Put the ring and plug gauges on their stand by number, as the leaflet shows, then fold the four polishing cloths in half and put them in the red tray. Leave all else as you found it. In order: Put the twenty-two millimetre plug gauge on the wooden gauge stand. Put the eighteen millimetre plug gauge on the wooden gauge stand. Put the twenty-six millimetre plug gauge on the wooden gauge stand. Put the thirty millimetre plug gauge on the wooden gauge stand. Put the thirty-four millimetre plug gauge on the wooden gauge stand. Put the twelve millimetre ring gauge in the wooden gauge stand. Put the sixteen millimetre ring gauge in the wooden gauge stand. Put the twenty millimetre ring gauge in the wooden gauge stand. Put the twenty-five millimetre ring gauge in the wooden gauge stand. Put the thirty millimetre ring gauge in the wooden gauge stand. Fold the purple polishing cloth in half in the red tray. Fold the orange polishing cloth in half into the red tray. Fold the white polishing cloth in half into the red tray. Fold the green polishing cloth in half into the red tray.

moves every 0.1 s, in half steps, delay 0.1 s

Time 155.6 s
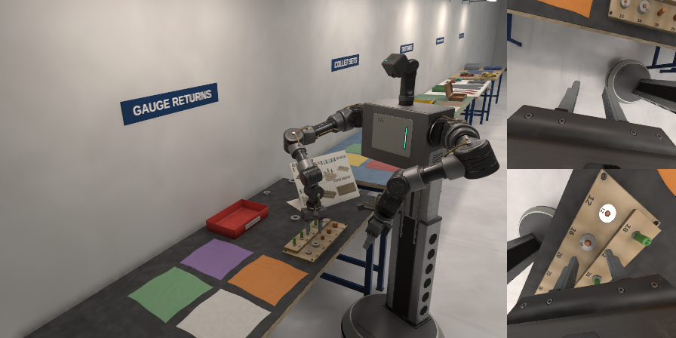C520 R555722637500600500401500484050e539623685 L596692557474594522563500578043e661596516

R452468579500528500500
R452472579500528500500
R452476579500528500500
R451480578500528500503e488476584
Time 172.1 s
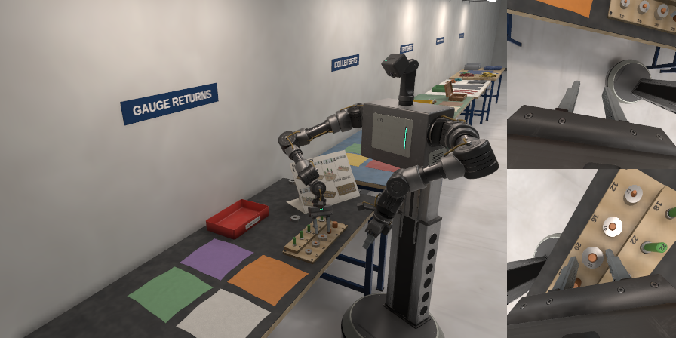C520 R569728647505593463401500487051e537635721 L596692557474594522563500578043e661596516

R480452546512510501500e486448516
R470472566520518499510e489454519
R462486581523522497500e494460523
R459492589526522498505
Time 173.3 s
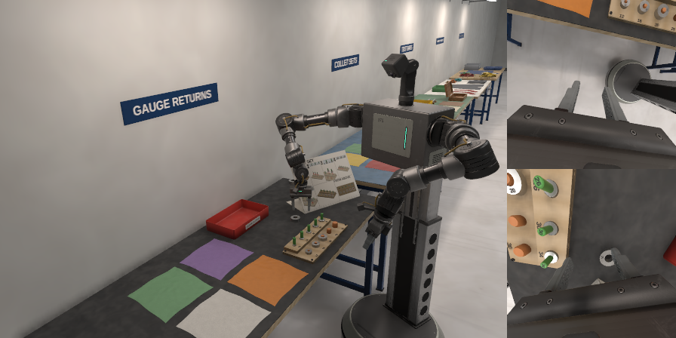C520 R547722696500600500402501522070e536616744 L596692557474594522563500578043e661596516

R475536557
R479528544
R484520530
R490512521
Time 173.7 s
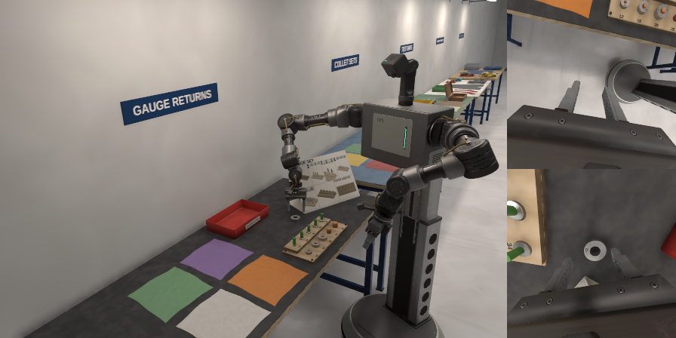C520 R543728705500600500402500522070e539618751 L596692557474594521563500578043e661596516

R495506509
hold
hold
hold
hold
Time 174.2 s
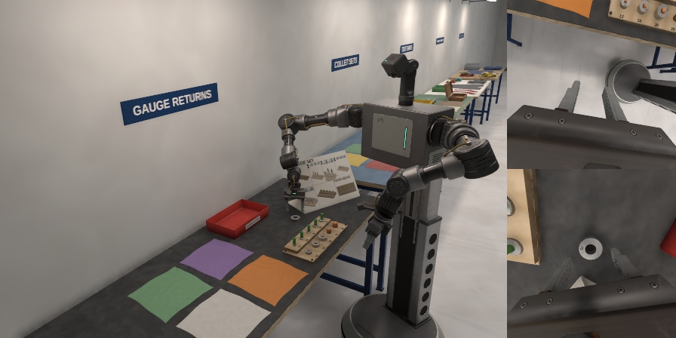C520 R542729707500600500402500522070e540619754 L596692557474594521563500578043e661596516

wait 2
R500504500500502500500
R500512500
R501522497500506500500e496508488
R501528497500508500497
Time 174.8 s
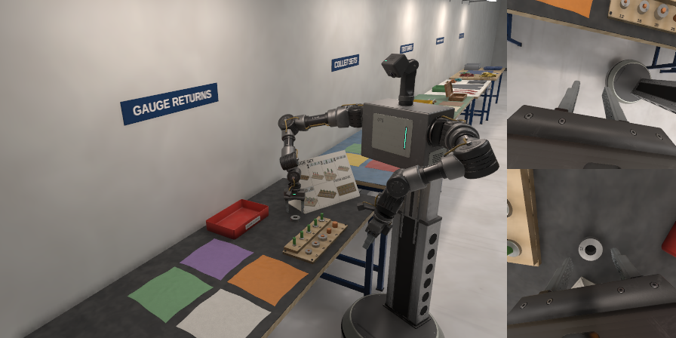C520 R542731707500600500403500523070e540620753 L596692557474594521563500578043e661596516

R501534497502510499500
R502538499500510500500
R502534499500508500500
R502528499500508500500
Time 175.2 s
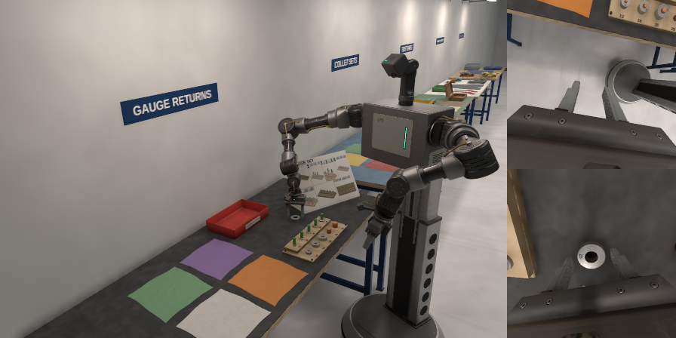C520 R542738707500600500405500530067e540624750 L596692557474594522563500578043e661596516

R500520500
R500514500500504500500
hold
hold
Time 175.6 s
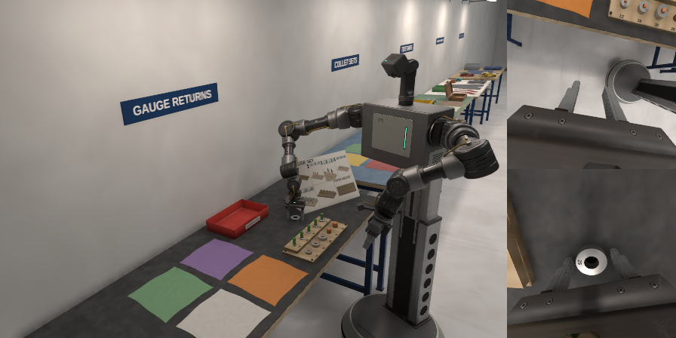C520 R542742706500600500406500533067e540627749 L596692557474594521563500578043e661596516

hold
hold
hold
R500500500500500500492
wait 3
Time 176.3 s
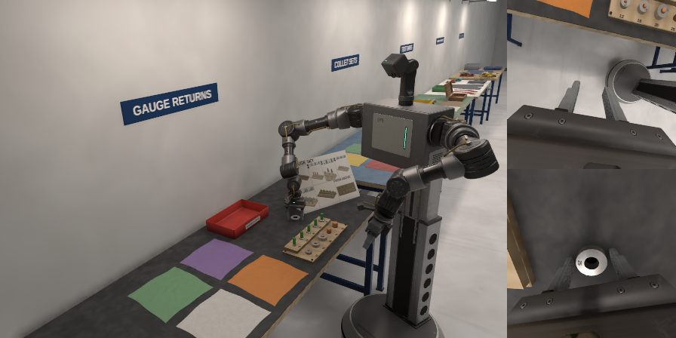C520 R542742706500600500406500534059e540627749 L596692557474594521563500578043e661596516

R500500500500500500492
hold
R500500500500500500492
hold
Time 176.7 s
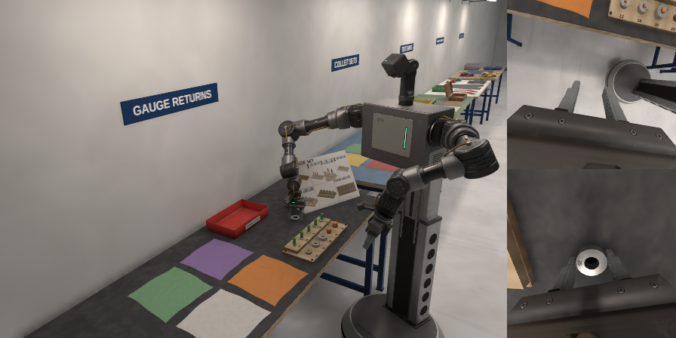C520 R542742706501600500406500534050e540627749 L596692557474594521563500578043e661596516

hold
hold
R500500500500500500492
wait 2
R502488499
R502474499
R501454497
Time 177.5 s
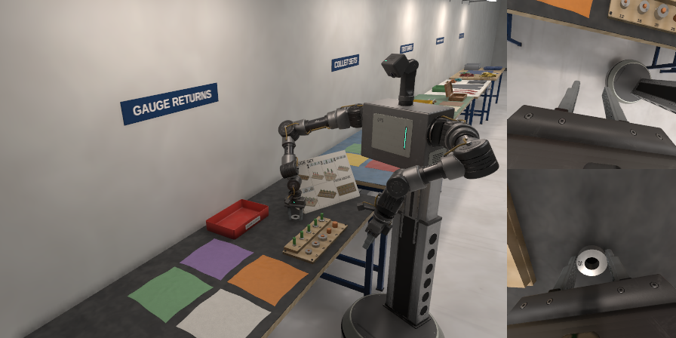C520 R542741706500600500406500533050e540627749 L596692557474594521563500578043e661596516

R502438495
R508428485500496500500e492456502
R518426473500490500500
R529438454500480500500
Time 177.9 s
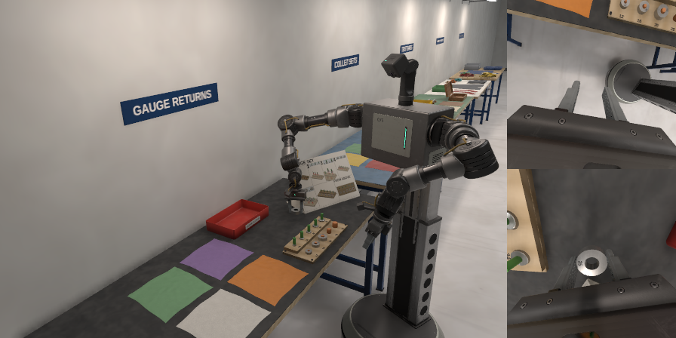C520 R544726703500600500405500530050e539617751 L596692557474594521563500578043e661595516

R537452439500470500500
R544466431500464500500
R552474430500462500500e478492415
R557482430500464500500
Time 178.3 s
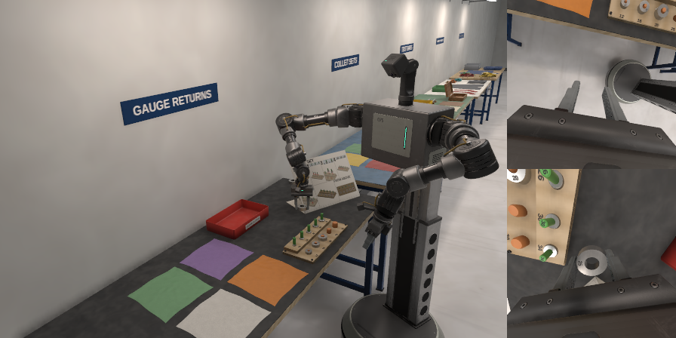C520 R553718690500600500400500507050e534615738 L596692557474594521563500578043e661596516

R561488430500464500500
R566496430502464499500
R568502430500464500500
R567504433500466500500
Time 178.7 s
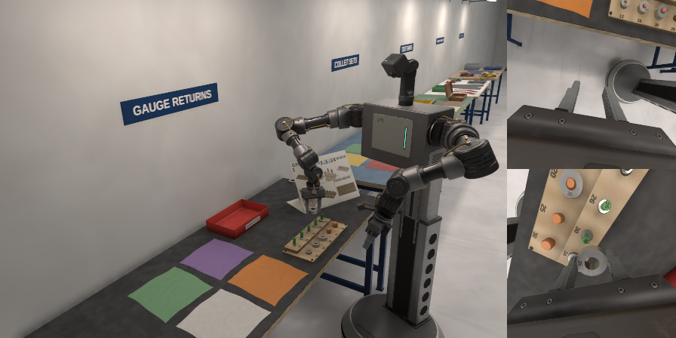C520 R564717677500600500401500484050e533616722 L596692557474594521563500578043e661596516

R563504438500468500500e512514394
R554506447500478500500
R543508461500488500500
R531508473
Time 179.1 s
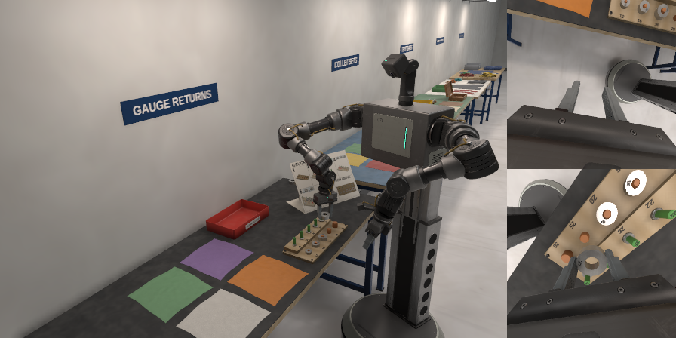C520 R576719665500600500406500465050e535620700 L596692557474594522563500578043e661596516

R519506484
R509502491
R504500498
hold
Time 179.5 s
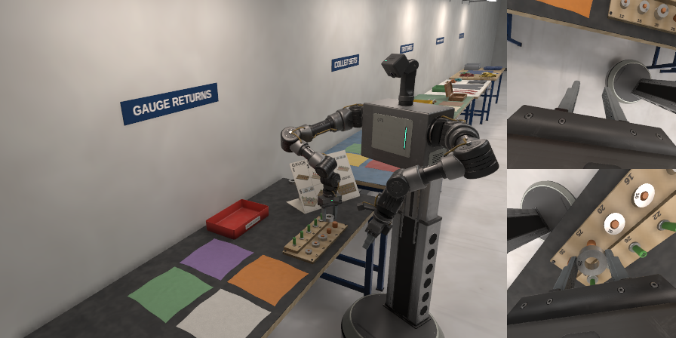C520 R580720661500600500407500464050e537623694 L596692557474594521563500578043e661596516

hold
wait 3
R500510500
R500522500
R500532500
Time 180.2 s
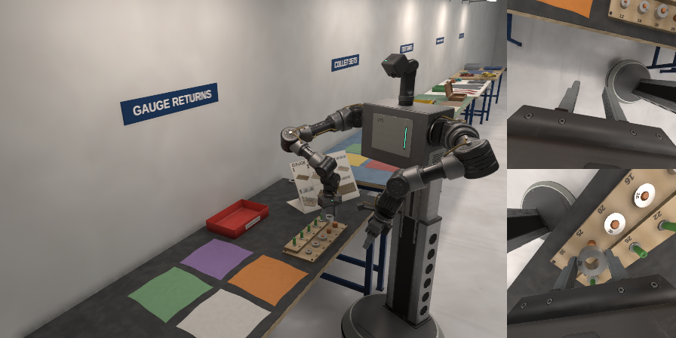C520 R580721661500600500407500464050e537623694 L596692557474594521563500578043e661596516

R499534498
R502532499
R502528499
R501522502
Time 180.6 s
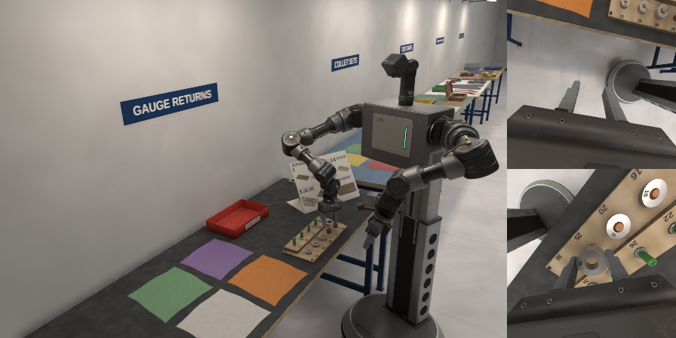C520 R580728661500600500407500464050e538629695 L596692557474594521563500578043e661596516

R500516500
R500510500
R500508500
R500506500
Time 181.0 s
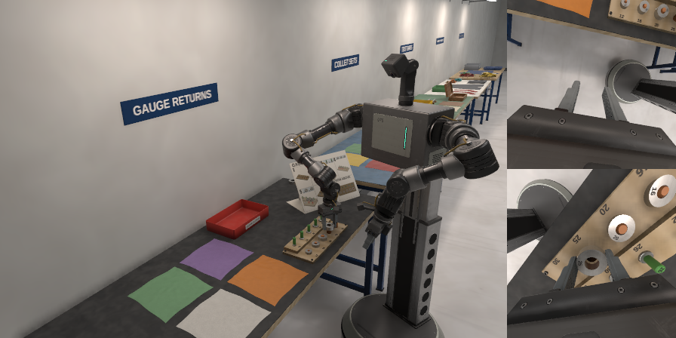C520 R580732661500600500407500464050e539633695 L596692557474594521563500578043e661596516

R500506500
R501506502
R501504502
R500502500
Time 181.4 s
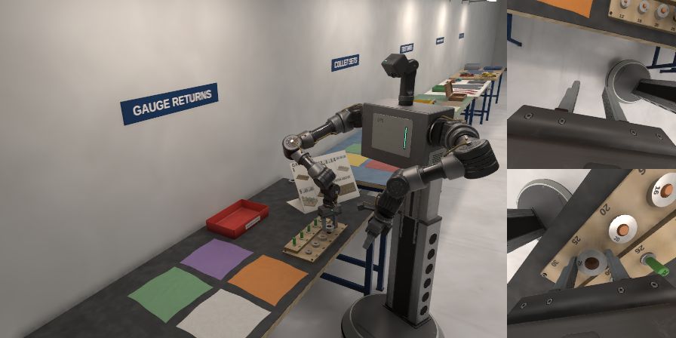C520 R580734661500600500407500464050e539634696 L596692557474594521563500578043e661596516

hold
hold
hold
R501506502
R501514502
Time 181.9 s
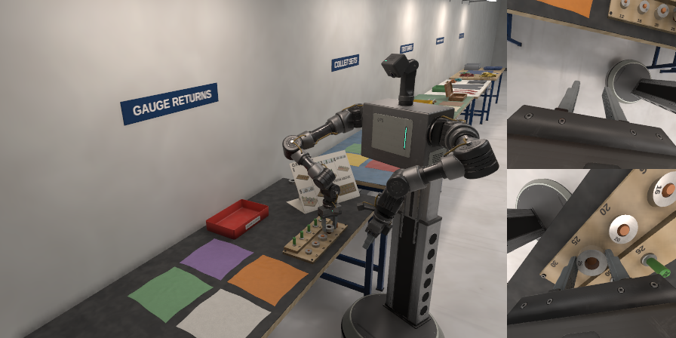C520 R580734661500600500407500464050e539634696 L596692557474594522563500578043e661596516

R500516500e504508498
R500514500e503504496
R500510500
R502506499
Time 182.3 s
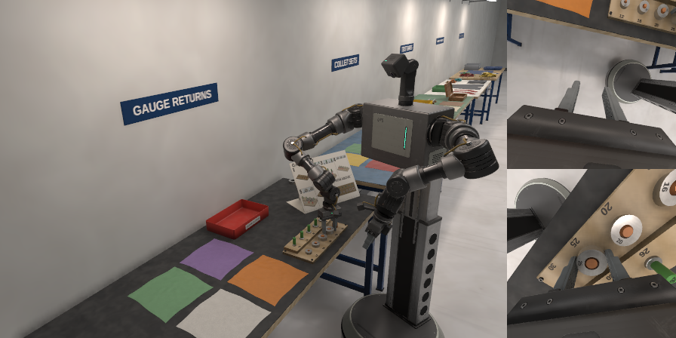C520 R580737661500600500407500464050e540636696 L596692557474594521563500578043e661596516

R500502500
hold
hold
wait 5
R500502500500500500510
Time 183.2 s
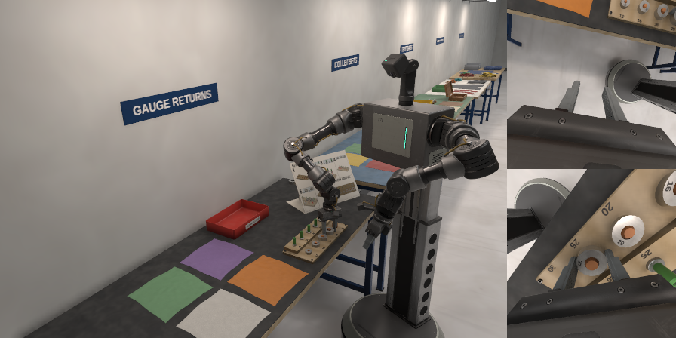C520 R580738661500600500407500464050e540636696 L596692557474594522563500578043e661596516

R500502500500500500508
hold
hold
hold
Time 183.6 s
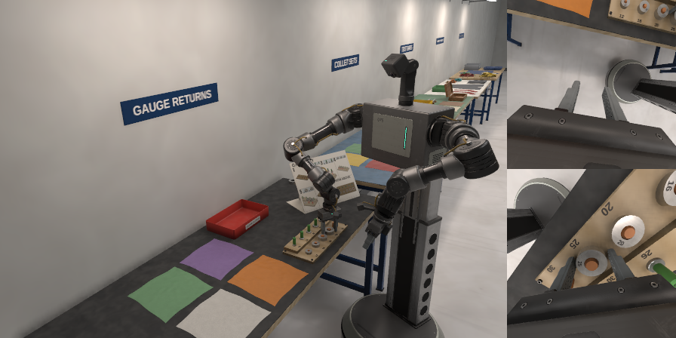C520 R580738661500600500407500464058e540637696 L596692557474594521563500578043e661596516

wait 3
R500490500
R500476500
R500456500
R498442501
